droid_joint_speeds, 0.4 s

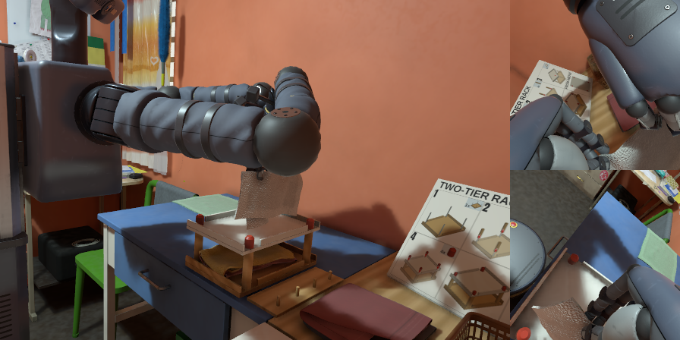R joints 76 79 -57 122 118 -88 -44, 360 -286 270, 0 -17 -99, -1 99 -17, 0, tips 14 36 125, 20 52 125, 4 51 127, -13 49 123, -28 50 110. L joints 95 -12 -85 60 108 -52 -21, 482 -287 279, 0 -16 -99, -1 99 -16, 0, tips 15 -34 124, 22 -48 125, 4 -46 125, -13 -47 122, -28 -49 109. Torso joints 671. Base. Camera -246 -874 432, 70 69 -18, 71 -70 7

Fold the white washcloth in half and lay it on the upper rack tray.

[-0.10, 0.00, -0.08, 0.06, -0.23, 0.03, -0.01, 1.00, 0.000, 0.000, 0.000, 0.000, 0.000, 0.000, 0.000, 0.000, 0.000, 0.000, 0.000, 0.000, 0.000, 0.000, 0.000, -0.19, 0.04, -0.01, 0.06, -0.08, 0.20, -0.06, 1.00, 0.000, 0.000, 0.000, 0.000, 0.000, 0.000, 0.000, 0.000, 0.000, 0.000, 0.000, 0.000, 0.000, 0.000, 0.000, 0.000, 0.000, 0.000, 0.000]
